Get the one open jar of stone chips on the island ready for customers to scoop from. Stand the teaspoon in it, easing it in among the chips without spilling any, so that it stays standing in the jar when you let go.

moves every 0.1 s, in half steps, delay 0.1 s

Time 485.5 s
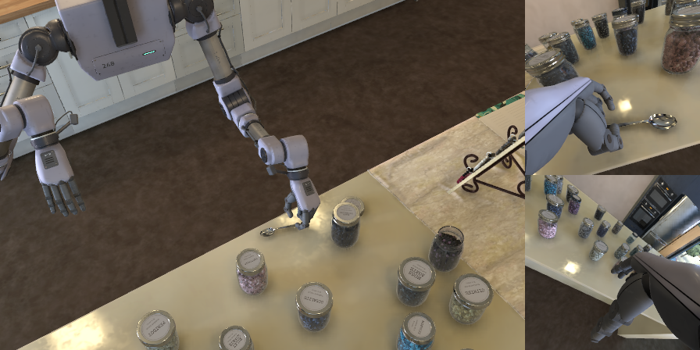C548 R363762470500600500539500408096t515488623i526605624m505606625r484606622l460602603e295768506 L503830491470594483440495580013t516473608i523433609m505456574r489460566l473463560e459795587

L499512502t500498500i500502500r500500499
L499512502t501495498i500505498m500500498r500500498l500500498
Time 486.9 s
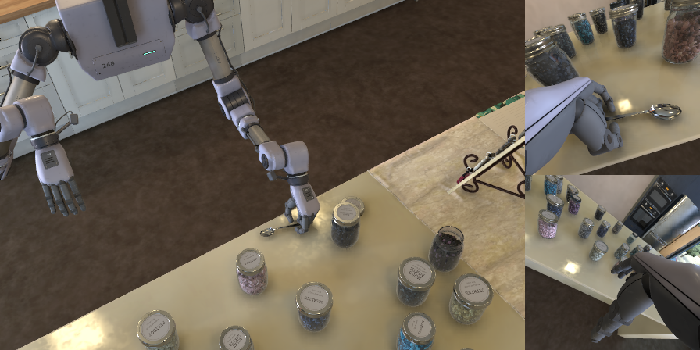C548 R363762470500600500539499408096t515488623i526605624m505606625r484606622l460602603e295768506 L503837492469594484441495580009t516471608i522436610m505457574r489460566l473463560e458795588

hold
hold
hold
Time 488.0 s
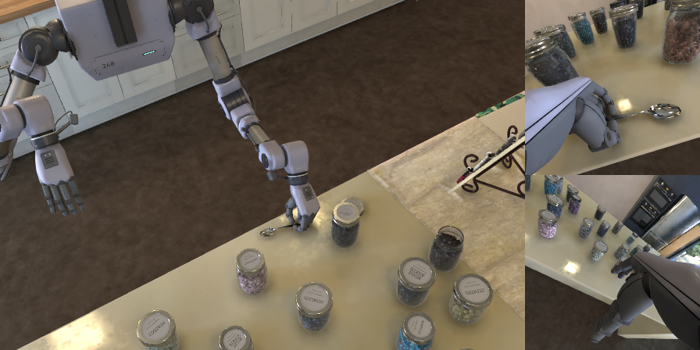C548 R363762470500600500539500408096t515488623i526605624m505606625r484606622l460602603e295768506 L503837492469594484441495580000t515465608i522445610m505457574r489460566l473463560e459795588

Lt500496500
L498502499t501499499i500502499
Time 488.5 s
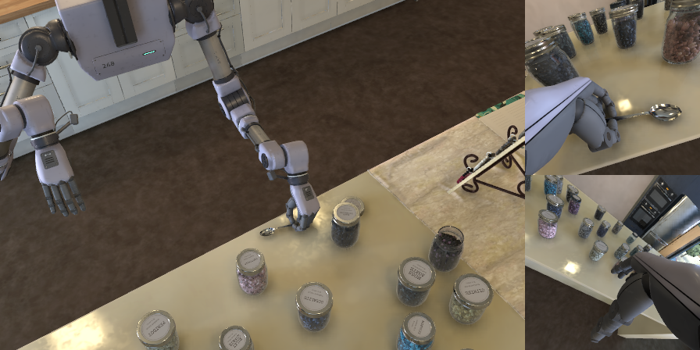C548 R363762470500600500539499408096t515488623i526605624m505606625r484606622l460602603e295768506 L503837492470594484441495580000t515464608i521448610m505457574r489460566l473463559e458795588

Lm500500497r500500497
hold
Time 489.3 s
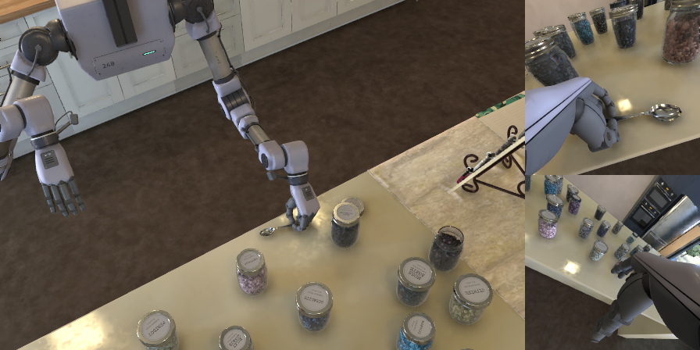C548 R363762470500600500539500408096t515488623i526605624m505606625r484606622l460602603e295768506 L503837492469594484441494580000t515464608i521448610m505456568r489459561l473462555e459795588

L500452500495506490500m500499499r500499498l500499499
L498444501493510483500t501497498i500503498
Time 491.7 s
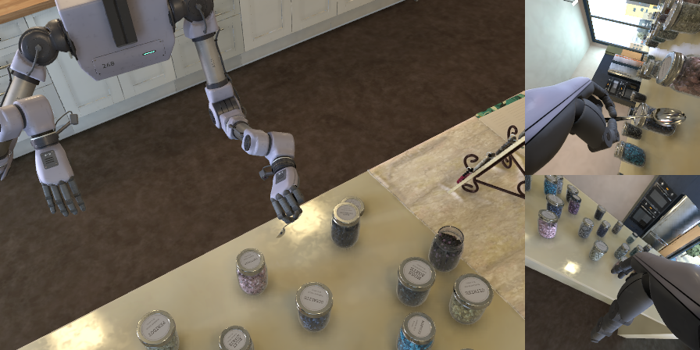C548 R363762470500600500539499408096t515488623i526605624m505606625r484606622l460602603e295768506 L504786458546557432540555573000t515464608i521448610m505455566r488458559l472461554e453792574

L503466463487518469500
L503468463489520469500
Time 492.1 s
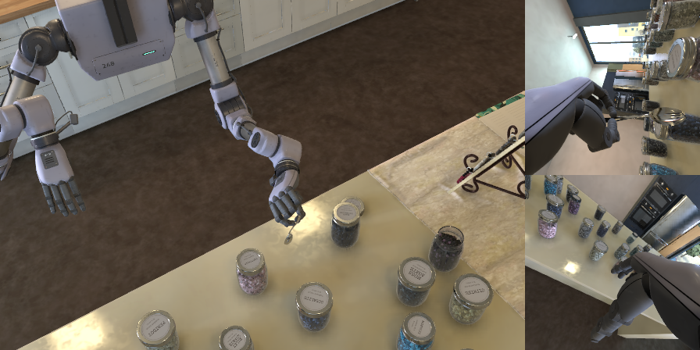C548 R363762470500600500539499408096t515488623i526605624m505606625r484606622l460602603e295768506 L504778450547540421561550562000t515464608i521448610m505456567r488458559l472461554e458789570

L504472468488516471500
L503476471489514476500
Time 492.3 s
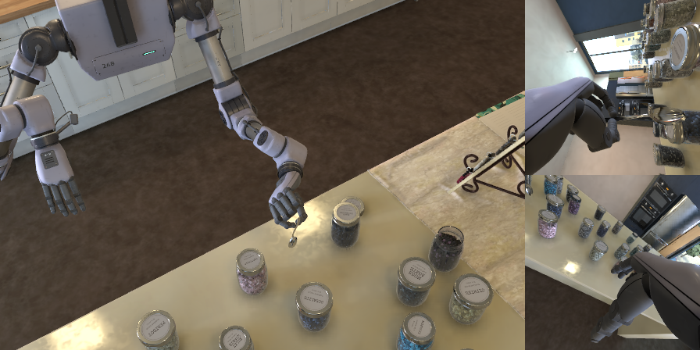C548 R363762470500600500539499408096t515488623i526605624m505606625r484606622l460602603e295768506 L504775446546531417570545555000t515464608i521448610m505456567r488458559l472461554e462787568

L503478478491512481500
L501482482494510486500t502496499i500504498
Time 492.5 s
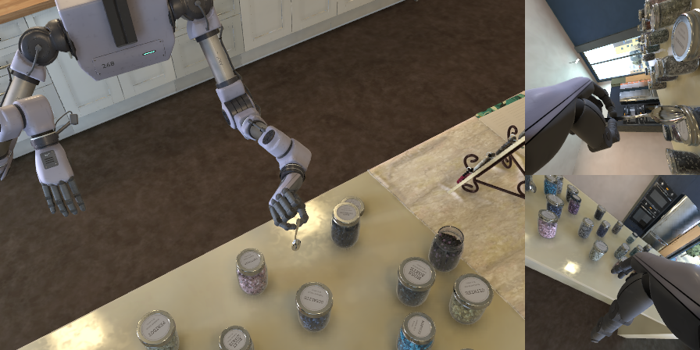C548 R363762470500600500539499408096t515488623i526605624m505606625r484606622l460602603e295768506 L505772443544524413577540550000t515464608i521448610m505456567r488458559l472461554e465785566

L502488488495506488500
L500494494
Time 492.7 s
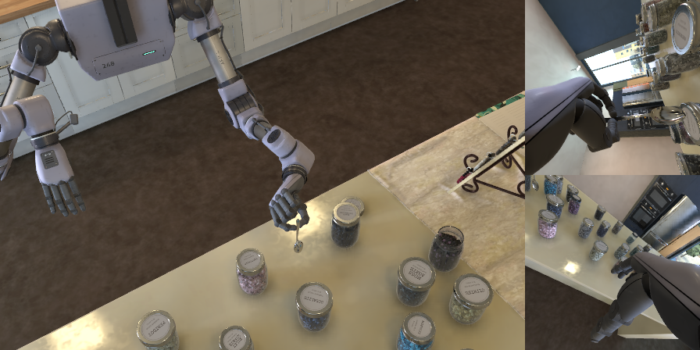C548 R363762470500600500539499408096t515488623i526605624m505606625r484606622l460602603e295768506 L505770441542519411581537546000t515464608i521448610m505456567r488458559l472461554e467783564

hold
hold
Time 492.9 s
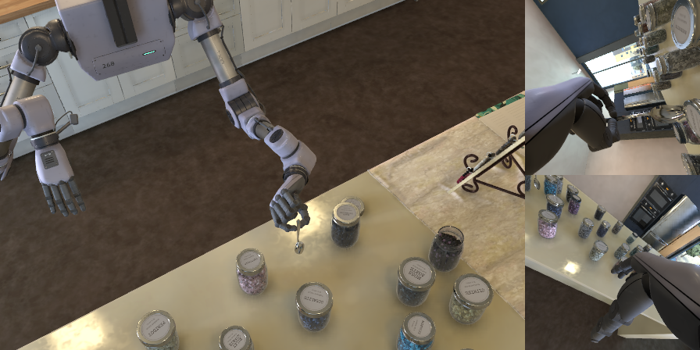C548 R363762470500600500539499408096t515488623i526605624m505606625r484606622l460602603e295768506 L505769440542517411582535545000t515463609i521448610m505456567r488458559l472461554e467782564

hold
hold
B506500506
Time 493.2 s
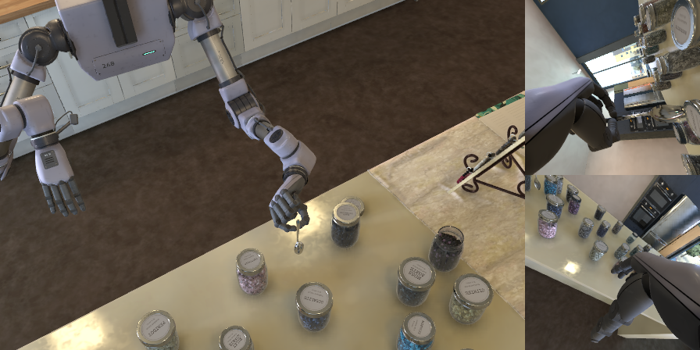C548 R363762470500600500539500408096t515488623i526605624m505606625r484606622l460602603e295768506 L505769440542517411582535545000t515463609i521448610m505456567r488458559l472461554e467782564

B517500515
B530501527
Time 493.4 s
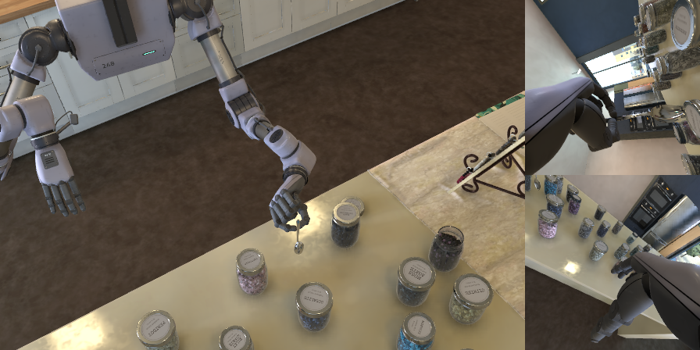C548 R364762470500600500540500408096t515488623i526605624m505606625r484606622l460602603e296768505 L505769441542517411582535545000t515463609i521448610m505456567r488458559l472461554e468782563

B541502537
L503498497 B551503546
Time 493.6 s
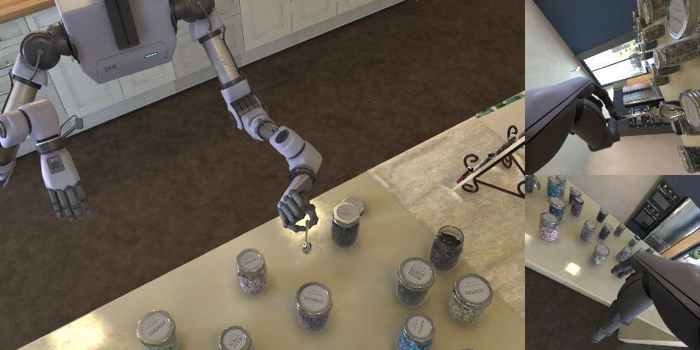C548 R370762464500600500543500410096t515488623i526605624m505606625r484606622l460602603e301768497 L513769440545517412580535548000t515463609i521448610m505456567r488458559l472461554e471782562

B559504553
B564505558
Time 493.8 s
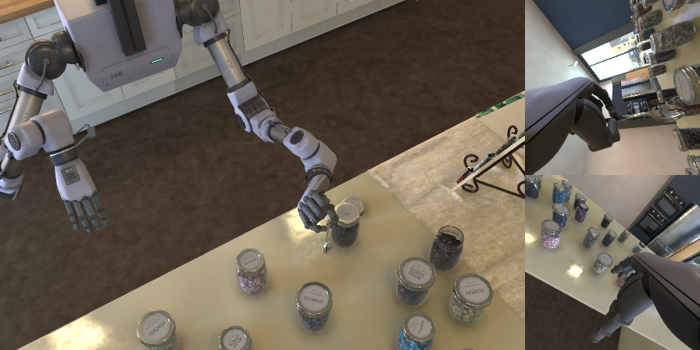C548 R383762455500600500549500413096t515488623i526605624m505606625r484606622l460602603e312768483 L527769440551517416577535553000t515463609i521448610m505456567r488458559l472461554e477782558

B567505562
B568505563
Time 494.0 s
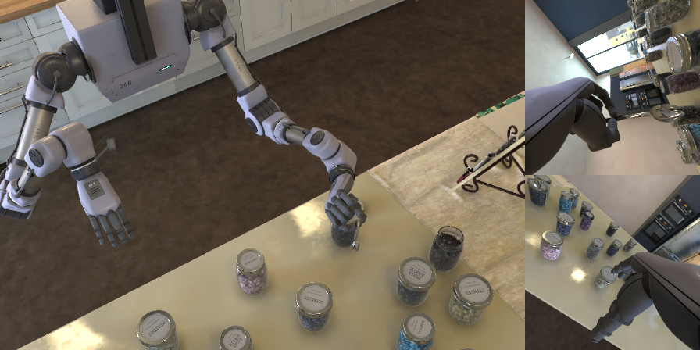C548 R401762443500600500556500417096t515488623i526605624m505606625r484606622l460602603e327768466 L545769440557517420572536559000t515463609i521448610m505456567r488458559l472461554e486782555

B567505561
B564505558
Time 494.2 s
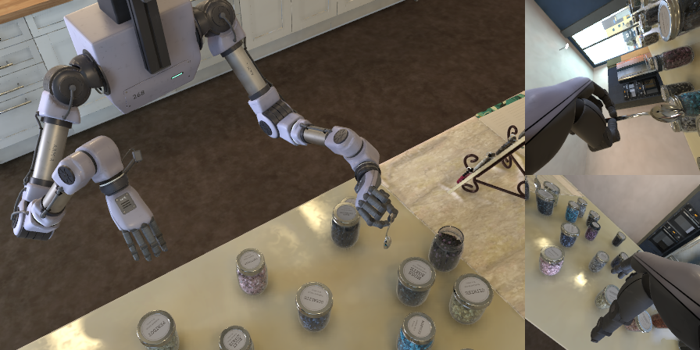C548 R421762433500600500563500422096t515488623i526605624m505606625r484606622l460602603e345768449 L565769443564517425567535566000t515463609i521448610m505456567r488458559l472461554e495782552

B557504552
B547503544
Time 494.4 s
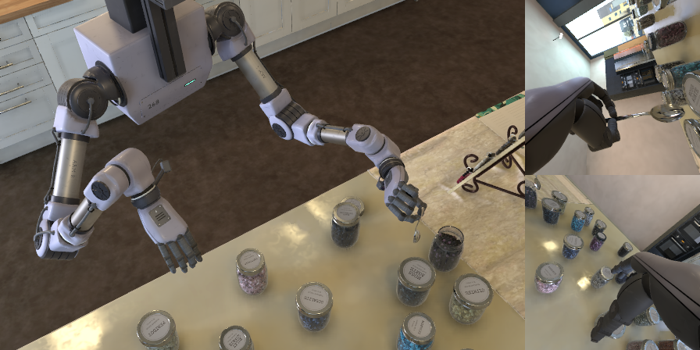C548 R441762424500600500570500428096t515488623i526605624m505606625r484606622l460602603e364768434 L583769447571517431561535571000t515463609i521448610m505456567r488458559l472461554e505782549

B538502536
B527501525
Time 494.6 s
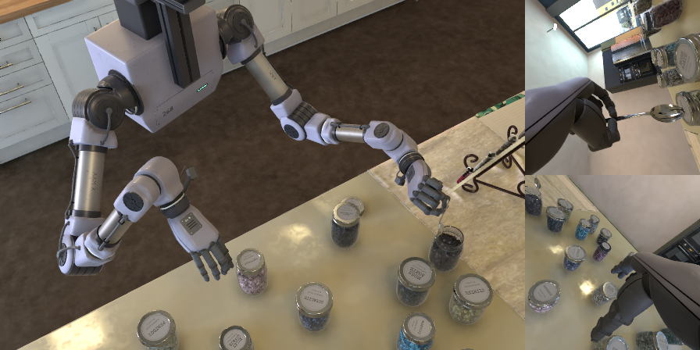C548 R457762420500600500574500433096t515488623i526605624m505606625r484606622l460602603e380768424 L597769452575517436556535575000t515463609i521448610m505456567r488458559l472461554e512782548

B514500513
hold
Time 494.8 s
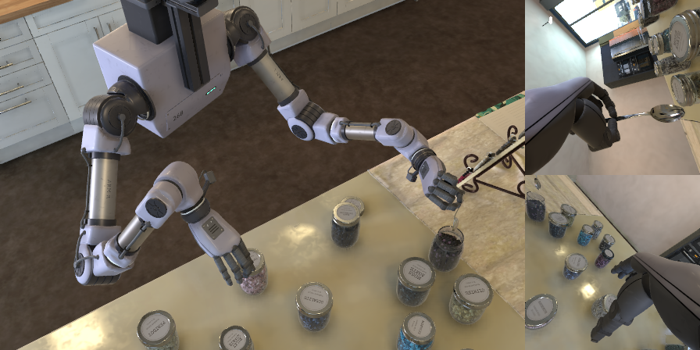C548 R466762417500600500577500436096t515488623i526605624m505606625r484606622l460602603e389768419 L606769455578517439553535577000t515463609i521448610m505456567r488458559l472461554e516782548

hold
hold
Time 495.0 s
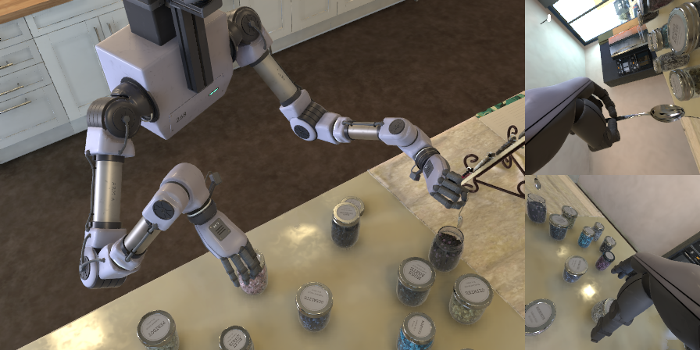C548 R468762417500600500577500437096t515488623i526605624m505606625r484606622l460602603e391768417 L607769456578517440552535578000t515463609i521448610m505456567r488458559l472461554e517782548

hold
hold
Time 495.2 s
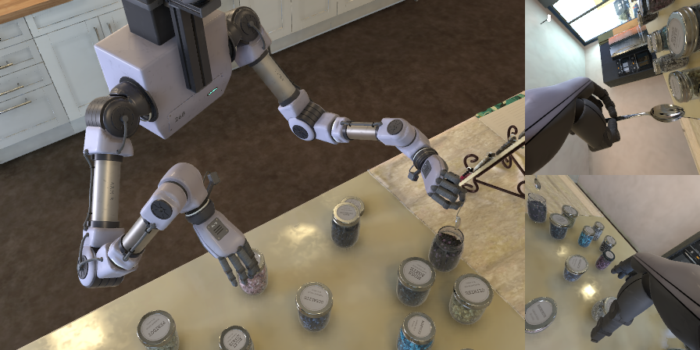C548 R467762417500600500577500437096t515488623i526605624m505606625r484606622l460602603e390768418 L606769456578517440552535578000t515463609i521448610m505456567r488458559l472461554e517782548

hold
L501512498
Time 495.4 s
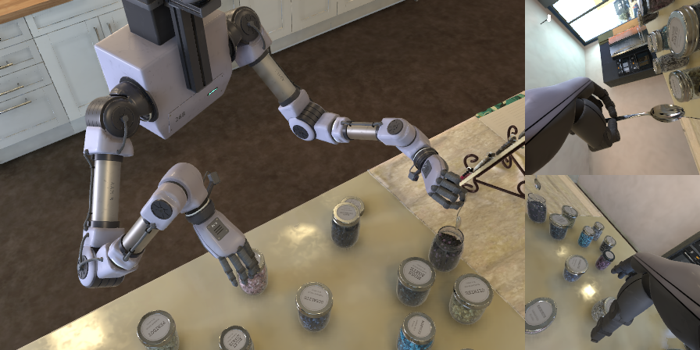C548 R467762417500600500577500437096t515488623i526605624m505606625r484606622l460602603e390768418 L607769456578517440552535578000t515463609i521448610m505456567r488458559l472461554e517782548

L499526498498500499500
L499538498
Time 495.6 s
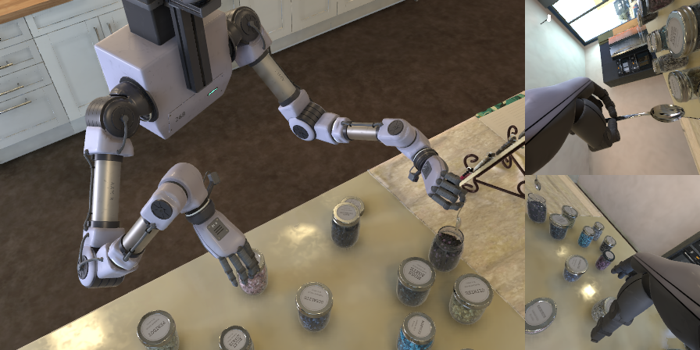C548 R468762417500600500577499437096t515488623i526605624m505606625r484606622l460602603e390768418 L607770455578517440552536578000t515463609i521448610m505456567r488458559l472461554e517782548

L498544499498500499500
L500542500498500499500
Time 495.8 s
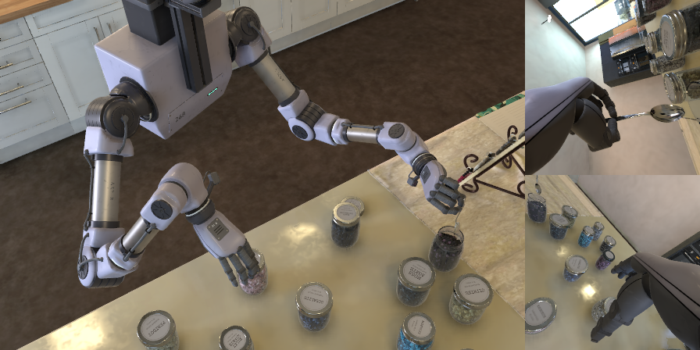C548 R467762417500600500577500437096t515488623i526605624m505606625r484606622l460602603e390768418 L606774455578516440552536577000t515463609i521448610m505456567r488458559l472461554e516783549

L500540500
L500530500
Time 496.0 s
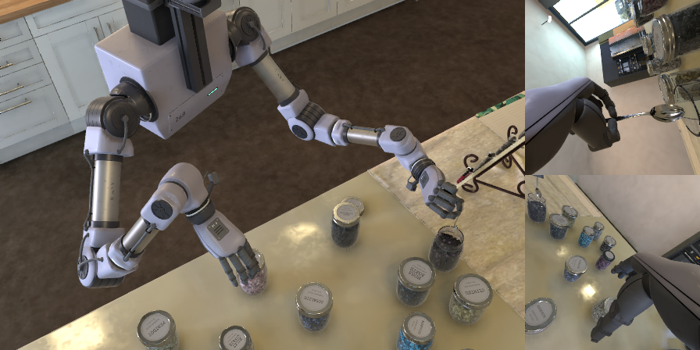C548 R468762417500600500577500437096t515488623i526605624m505606625r484606622l460602603e390768418 L606779455578516440552537577000t515463609i521448610m505456567r488458559l472461554e516783549

L500522500
L500518500
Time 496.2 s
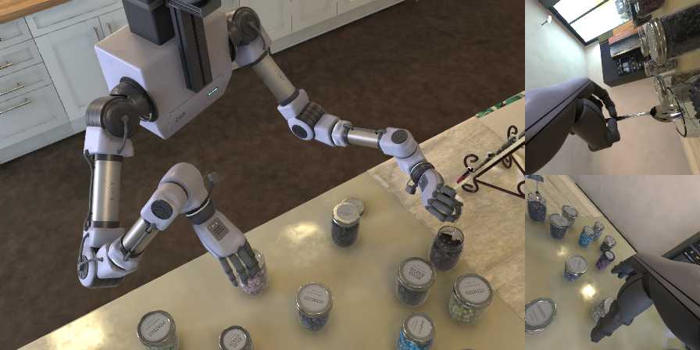C548 R468762417500600500577500437096t515488623i526605624m505606625r484606622l460602603e390768418 L606782455578516440552536577000t515463609i521448610m505456567r488458559l472461554e516783550

L500516500
L500514500
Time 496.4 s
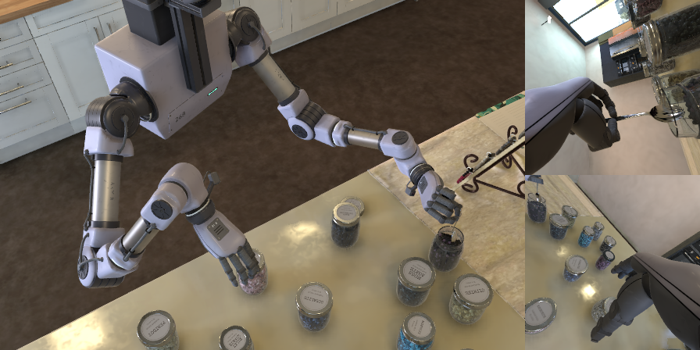C548 R468762417500600500577500437096t515488623i526605624m505606625r484606622l460602603e390768418 L606784455578516440552536577000t515463609i521448610m505456567r488458559l472461554e516783550

L500514500
L500512500
